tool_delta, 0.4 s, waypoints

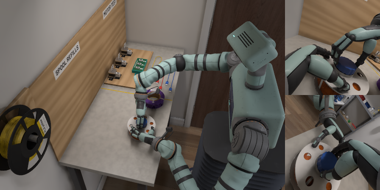R -2 917 790, 0 100 0, -16 0 -99, 49, tips 13 9 104, 17 71 105, 3 70 105. L 4 931 756, -14 37 92, 99 9 11, 81, tips 16 7 102, 18 -89 104, 3 -90 105. Base. Camera 1839, 0 68 73, 100 0 0

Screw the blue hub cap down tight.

R500502501500500596486t501522497i499485498m500492498 L496500502500499499499t495499501i500500500m494505501 B500500500
